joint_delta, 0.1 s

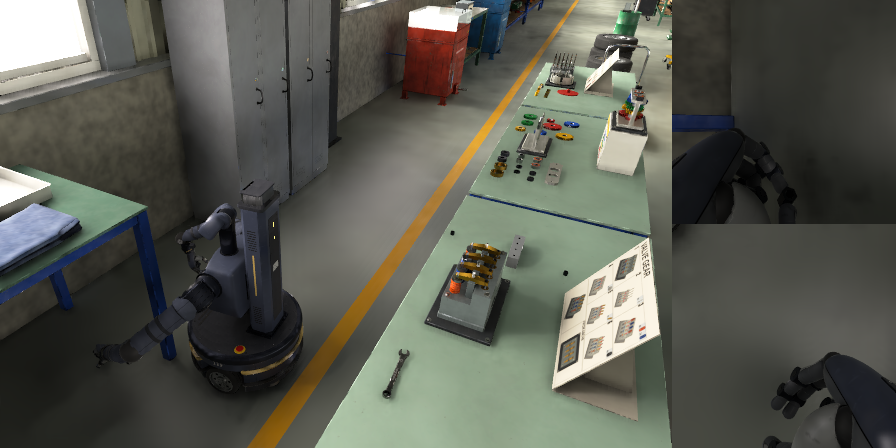R joints 78 40 -110 57 101 -85 -48, 487 -395 139, -54 -58 -60, 8 68 -73, 24, tips 15 27 124, 23 66 126, 7 66 126, -10 40 66, -21 39 59. L joints 48 44 -86 63 46 -4 -25, 640 318 18, 55 30 -78, -48 88 0, 4, tips 18 -31 107, 19 -56 108, 6 -44 65, -10 -40 58, -21 -40 53. Torso joints 33. Base. Camera -946 1450 1823, 28 -80 -53, -94 -35 3

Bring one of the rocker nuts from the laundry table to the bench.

R500500500500500500500499t500500500i500500500m500500500r500500500l500501500 L563522424535549490519497t500499499i500504498m500499501r499499500l500500501 B500500500
